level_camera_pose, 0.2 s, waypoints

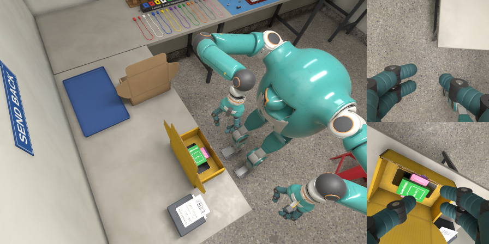R 198 741 391, -10 97 -21, 87 -1 -49, 29, tips 0 -23 145, 12 23 147, -12 22 147. L 396 801 97, -18 98 -10, -48 0 88, 27, tips 0 23 145, 12 -21 146, -12 -22 146. Base. Camera 956, 4 88 48, 100 -5 0
R549685348490597479587499451029t500500500i500500500m500500500 L599700274482598490452500588027t500500500i500500500m500500500 B500500500

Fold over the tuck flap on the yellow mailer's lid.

R533673345488590458599507486031t500499500i500501500m500501500 L581703289470594484452499587031t500502501i500498501m500498501
